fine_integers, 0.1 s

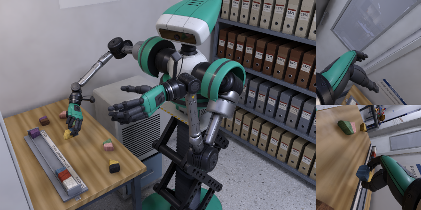R 447 -383 83, 56 0 -83, 12 99 8, 41, tips 15 18 124, 24 74 125, 6 73 125, -10 41 57, -21 41 53. L 492 173 519, 62 -78 -12, -78 -63 8, 96, tips 15 12 123, 21 -106 124, 4 -106 125, -13 -107 122, -28 -104 102. Base. Camera 878 802 924, -56 -66 -51, -76 65 -1
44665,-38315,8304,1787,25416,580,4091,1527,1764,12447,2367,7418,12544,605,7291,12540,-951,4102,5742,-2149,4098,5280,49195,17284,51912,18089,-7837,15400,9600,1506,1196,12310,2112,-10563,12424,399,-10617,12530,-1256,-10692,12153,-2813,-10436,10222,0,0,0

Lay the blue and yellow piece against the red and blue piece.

46301,-36639,8668,4104,25137,-134,2622,1685,4200,11860,2234,6140,12259,636,6155,12124,-1050,4188,5673,-2148,4186,5102,49202,17296,51960,18086,-7841,15400,9600,1504,1195,12310,2112,-10563,12425,399,-10616,12531,-1257,-10692,12153,-2814,-10436,10223,7,-8,3
